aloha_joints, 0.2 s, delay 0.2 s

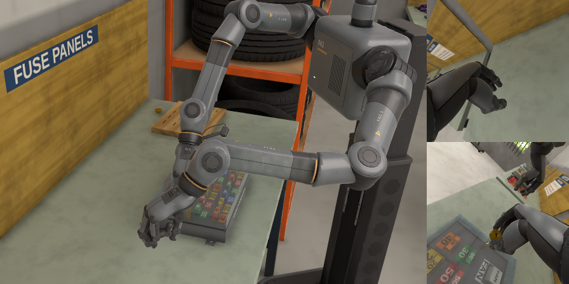R joints 110 9 -139 73 42 11 91, 590 167 130, 1 0 -100, 43 90 0, 22, tips 16 26 124, 25 66 124, 6 63 124, -14 42 57. L joints 37 49 -27 79 42 -63 27, 706 371 168, -1 1 -100, -100 -7 1, 30, tips 17 -24 124, 26 -70 125, 6 -70 124, -13 -40 67. Torso joints 754. Base. Camera 885 1235 872, -28 -84 -46, -96 29 5
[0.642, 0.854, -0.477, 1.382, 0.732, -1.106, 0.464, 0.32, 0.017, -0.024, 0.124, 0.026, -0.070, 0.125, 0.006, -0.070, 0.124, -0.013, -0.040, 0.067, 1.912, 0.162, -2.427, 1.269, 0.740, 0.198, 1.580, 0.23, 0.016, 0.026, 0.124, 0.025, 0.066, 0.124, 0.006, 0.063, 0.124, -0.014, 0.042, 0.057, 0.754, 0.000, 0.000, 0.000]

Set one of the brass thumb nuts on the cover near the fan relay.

[0.666, 0.830, -0.493, 1.363, 0.725, -1.106, 0.462, 0.32, 0.017, -0.023, 0.124, 0.025, -0.071, 0.125, 0.006, -0.070, 0.124, -0.013, -0.040, 0.067, 1.908, 0.191, -2.420, 1.294, 0.733, 0.184, 1.570, 0.07, 0.017, 0.037, 0.121, 0.025, 0.062, 0.123, 0.006, 0.056, 0.122, -0.013, 0.042, 0.057, 0.754, 0.000, 0.000, 0.000]
